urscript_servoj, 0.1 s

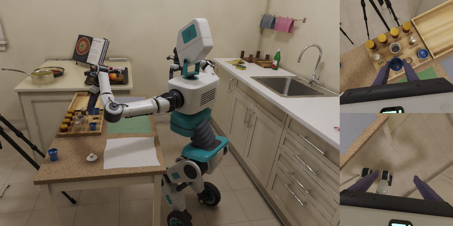R joints 99 56 -67 116 -70 115 -114, 363 -250 140, 0 0 -100, 0 -100 0, 128. L joints 89 74 -62 104 -103 105 56, 472 457 129, 31 19 -93, 51 -86 0, 45. Torso joints 204. Base. Camera -699 1171 744, 56 -71 -44, -77 -63 4
servoj([1.7303, 0.9783, -1.1625, 2.0311, -1.2263, 2.0045, -1.9935]) # right
rq_move(0) # right
servoj([1.5522, 1.2910, -1.0824, 1.8230, -1.7933, 1.8350, 0.9764]) # left
rq_move(165) # left
set_torso([0.204])
set_base([0.000, 0.000, 0.0000])

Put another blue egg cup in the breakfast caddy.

servoj([1.7298, 0.9783, -1.1620, 2.0318, -1.2256, 2.0045, -1.9927]) # right
servoj([1.5431, 1.1968, -1.0907, 1.8021, -1.8217, 1.8225, 0.9880]) # left
rq_move(170) # left
set_base([0.000, 0.000, -0.0001])
